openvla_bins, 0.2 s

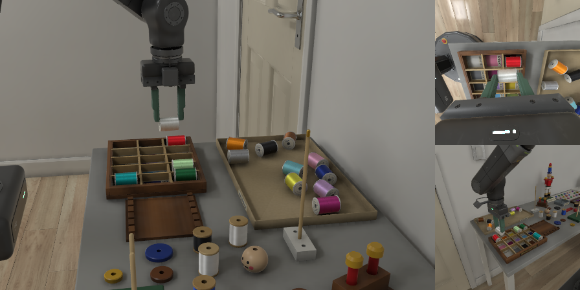R -108 -67 1147, -1 93 38, 97 -8 22, 42. Base. Camera 471, 1 -93 -38

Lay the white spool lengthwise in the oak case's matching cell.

92 129 129 128 134 130 91 128 128 128
